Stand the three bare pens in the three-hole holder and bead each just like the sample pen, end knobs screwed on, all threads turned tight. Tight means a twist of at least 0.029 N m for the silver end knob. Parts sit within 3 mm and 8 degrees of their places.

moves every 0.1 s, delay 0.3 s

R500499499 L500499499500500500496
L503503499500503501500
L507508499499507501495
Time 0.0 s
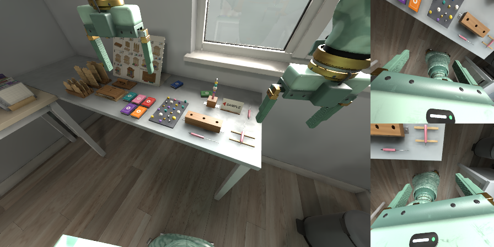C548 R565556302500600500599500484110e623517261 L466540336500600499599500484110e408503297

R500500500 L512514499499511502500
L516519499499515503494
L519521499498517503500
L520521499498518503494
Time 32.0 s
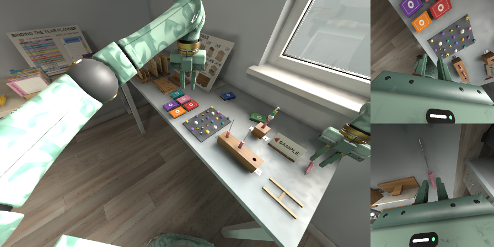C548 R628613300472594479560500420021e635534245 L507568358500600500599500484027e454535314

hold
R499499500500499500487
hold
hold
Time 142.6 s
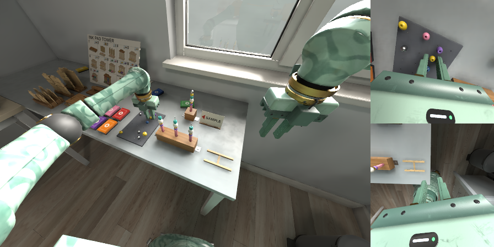C548 R561568301500600500599500484027e621509260 L460616364500600500597500475021e418566305

hold
hold
hold
L501492499500500500496
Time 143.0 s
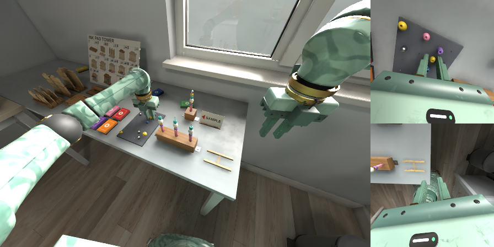C548 R561568301500600500599500484027e621509260 L460616364500600500597500475014e418566305

L502479497500500500505
L509468491
L521463483
L530464476
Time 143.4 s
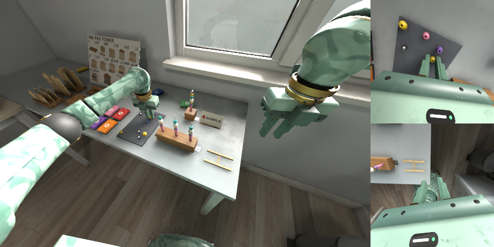C548 R561568301500600500599500484027e621509260 L460614364500600500597500476014e418566305

L534465473
L534466472
L534466472e512478509
L535467471
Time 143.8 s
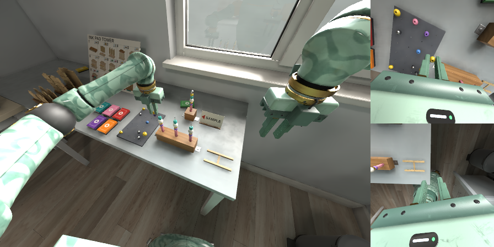C548 R561568301500600500599500484027e621509260 L469599356500600501597500476014e417558307

L537470470
L538473469
L540476468
L540482468e528483506
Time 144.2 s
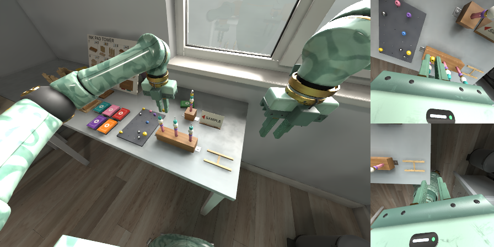C548 R561568301500600500599500484027e621509260 L484585344500600500597500476014e421549311

L539489468e528489504
L533496473e525494503
L522502482
L512504490
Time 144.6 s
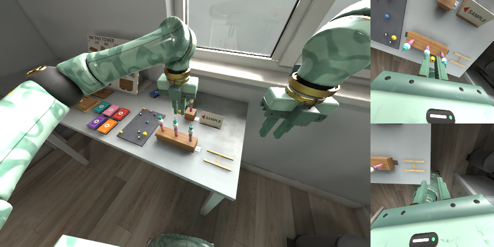C548 R561568301500600500599500484027e621509260 L503576329500600500597500476014e434537314

hold
hold
hold
L500500499
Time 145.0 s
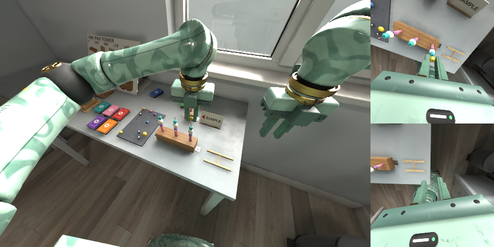C548 R561568301500600500599500484027e621509260 L509577323500600500597500476014e439537314

L500501497
L499502495
L499504496
L499505498
L500505500
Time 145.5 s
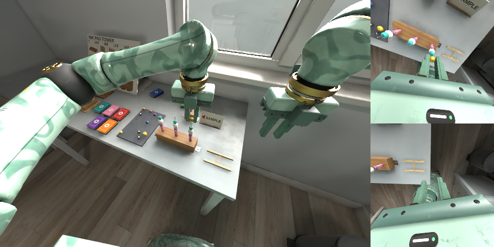C548 R561568301500600500599500484027e621509260 L509577323500600500597500476014e439537314

L500505500
L500505499
L500503499
L500501500
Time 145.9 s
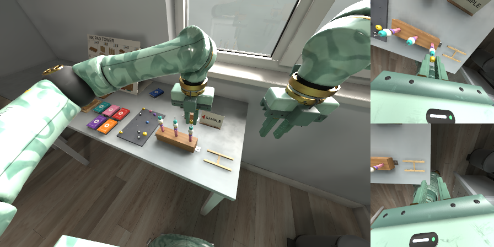C548 R561568301500600500599500484027e621509260 L509579322500600500597500476014e439539314

hold
hold
L500505500
L500510500
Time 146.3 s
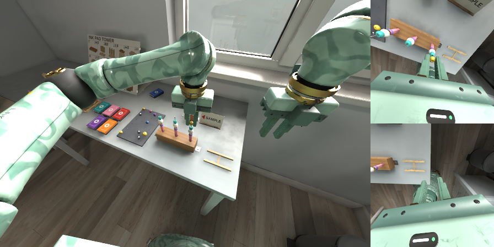C548 R561568301500600500599500484027e621509260 L509581322500600500597500476014e439540314

L500508500
hold
hold
hold
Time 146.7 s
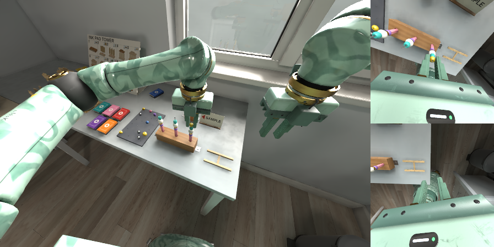C548 R561568301500600500599500484027e621509260 L509584322500600500597500476014e439542314

L500500499500500500510
L500500499500501500507
hold
hold
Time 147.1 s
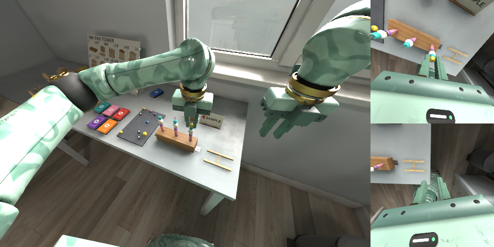C548 R561568301500600500599500484027e621509260 L509584323500600500597500476015e439542314

L499491500
L498478501e500485500
L489474509500499500500e494484500
L476480522500498500500e483489499
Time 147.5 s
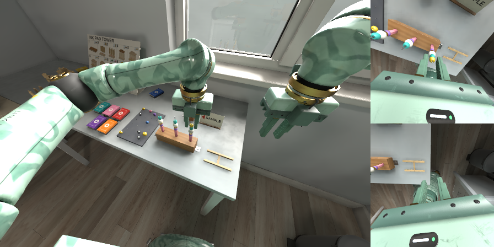C548 R561568301500600500599500484027e621509260 L509584322500600500597500475021e439542314

L465492532500497500500e475499497
L461501536500497500500e474506496
L460509536500497500500e476512495
L461514535501497501500e479516495
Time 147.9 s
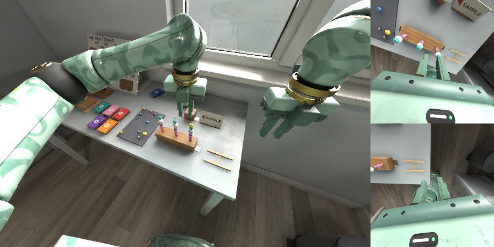C548 R561568301500600500599500484027e621509259 L500575331500600500597500477021e432537314

L461516535501497501500e483517495
L462519534500497500500e486518495
L463521534501497500500e490519495
L463523533501497500500
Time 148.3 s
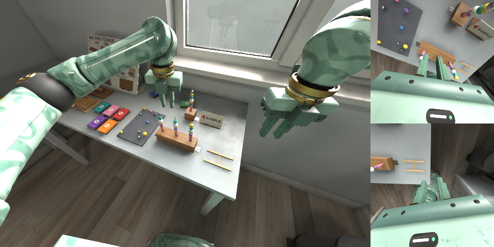C548 R561568301500600500599500484027e621509260 L484580347500600500598500482021e423543312

L464524533501497501500
L464524533501497501500
L465524533501497500500
L465525534501497500500
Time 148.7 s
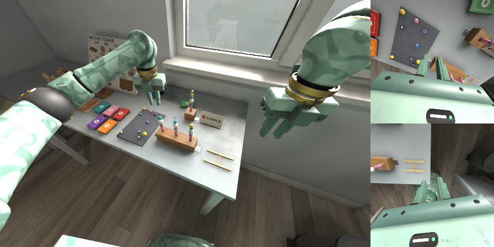C548 R561568301500600500599500484027e621509260 L468590362500600499599500486021e420551310

L467526531501497500500
L471529527501497501500
L478527521502498501500
L489522511
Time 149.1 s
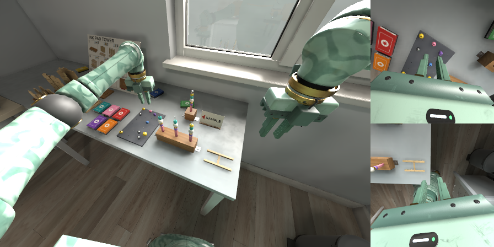C548 R561568301500600500599500484027e621509260 L454600375500600498599499490021e423554310

L497514504
L500507502
hold
L501499500
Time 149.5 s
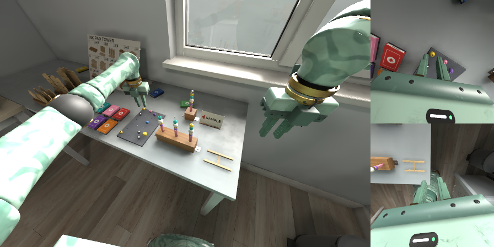C548 R561568301500600500599500484027e621509260 L446611381500600499600500492021e429555311

hold
hold
hold
hold
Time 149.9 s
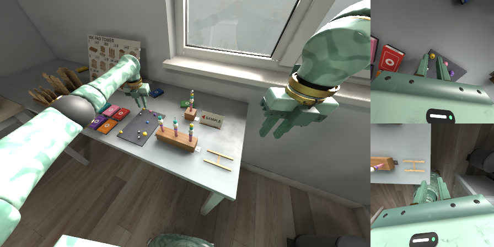C548 R561568301500600500599500484027e621509260 L446612382500600500600500492021e430555311

L500499500
hold
L501499500
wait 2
L500505499
L499511498
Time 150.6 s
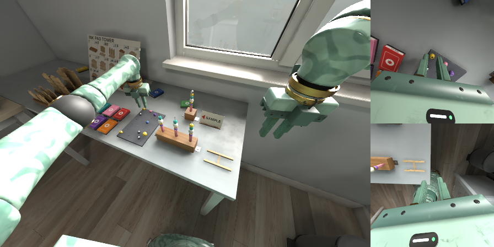C548 R561568301500600500599500484027e621509260 L447612382500600500600500492021e430555312

L499512498
L500508499
L500504499
hold
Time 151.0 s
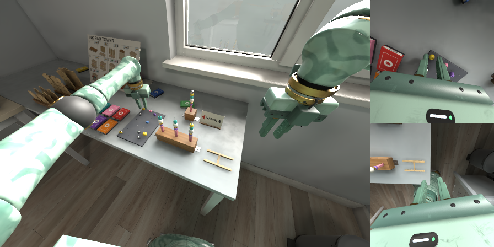C548 R561568301500600500599500484027e621509260 L446614382500600500600500492021e430556311

L500500500
L500499500500500500489
hold
hold
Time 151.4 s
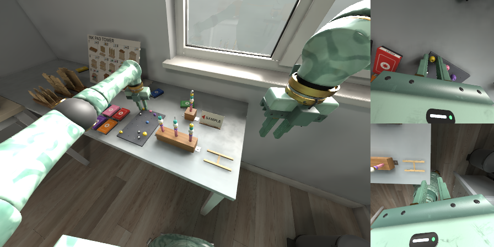C548 R561568301500600500599500484027e621509260 L446616382500600500600500492021e431558311

hold
L500497499
L501487498
L504476496
L512469487
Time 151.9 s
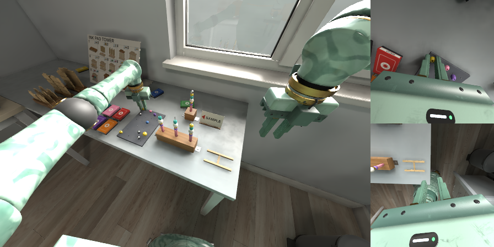C548 R561568301500600500599500484027e621509260 L446616382500600500600500492014e431557311

L521466477
L527467471
L529469470
L529470470
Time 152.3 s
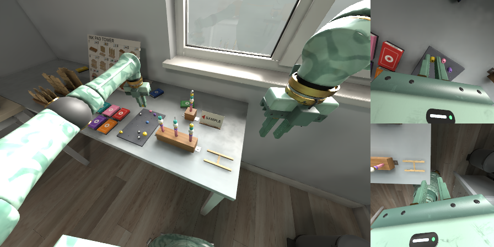C548 R561568301500600500599500484027e621509260 L449608379500600501600500492014e426556310

L530470469
L530471468
L531472468
L532474468
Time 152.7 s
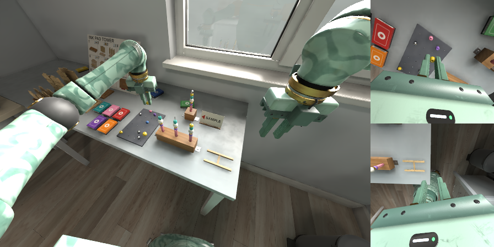C548 R561568301500600500599500484027e621509260 L462592366499600501600501492014e419553309

L533477467
L534481465
L535485464
L534490466
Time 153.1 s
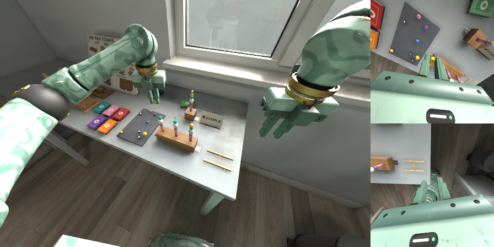C548 R561568301500600500599500484027e621509260 L474582354499600501600501492014e419546311

L531495469e515494504
L522500477
L514504486
L506503493
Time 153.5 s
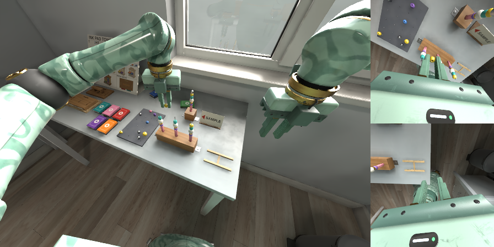C548 R561568301500600500599500484027e621509260 L490576338499600501600501492014e425538313

L502501497
hold
hold
L500501495
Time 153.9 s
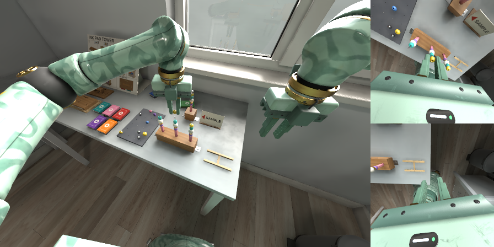C548 R561568301500600500599500484027e621509260 L495577332499600500600501492014e427538313

L500503492
L499504495
L499505499
L499506501
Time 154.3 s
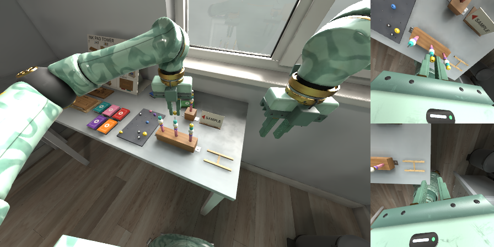C548 R561568301500600500599500484027e621509260 L495577331500600500600500492014e427539313

L499507501
L500510499
L500512498
L500508498
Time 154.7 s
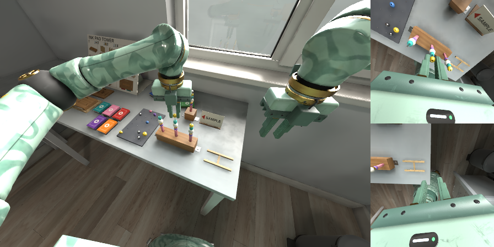C548 R561568301500600500599500484027e621509260 L495580331500600500600500492014e426540313

hold
hold
hold
hold
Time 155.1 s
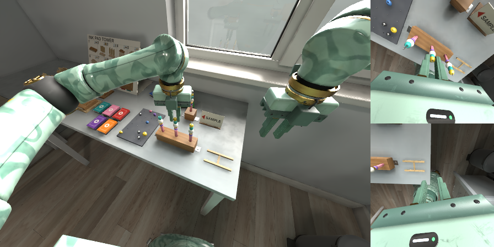C548 R561568301500600500599500484027e621509260 L495584330500600500600500492014e426543313

L500499500500500500510
L500499500500500500507
hold
hold
L499497499
